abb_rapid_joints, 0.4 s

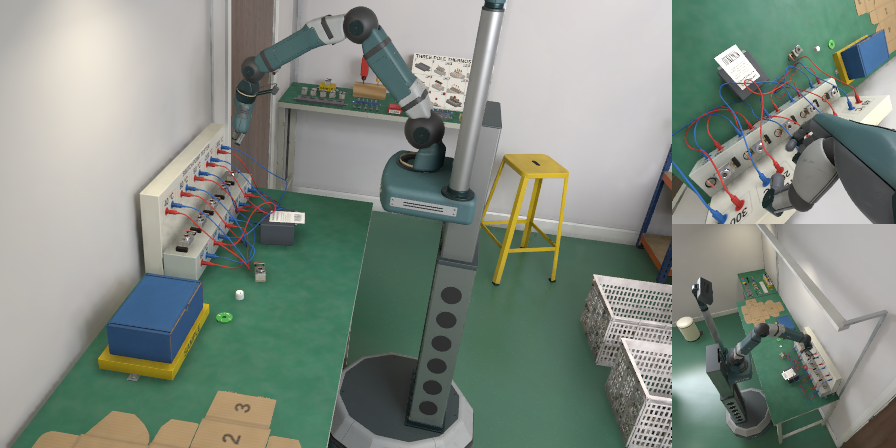R joints 4 33 91 40 -112, 650 -82 1122, 39 -59 -71, -6 75 -66, 24, tips 16 20 107, 16 74 108, 6 44 74. Torso joints 769. Base. Camera -4 1718 1824, 15 -87 -47, -97 -21 8
MoveAbsJ [4.4,33.4,90.8,39.9,-111.7], vmax, fine, tool0;
g_MoveTo 24.0;
Set_thumb [16.4,19.8,106.9];
Set_index [16.3,73.9,108.0];
Set_middle [5.7,43.8,74.2];
Set_torso [769.2];
Set_base [0.0,0.0,0.0];

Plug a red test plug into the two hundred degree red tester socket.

MoveAbsJ [4.7,29.9,93.0,41.6,-111.7], vmax, fine, tool0;
Set_thumb [16.3,20.1,106.9];
Set_index [16.2,73.4,107.9];
Set_middle [5.7,43.8,74.3];
Set_base [0.1,0.0,0.0];
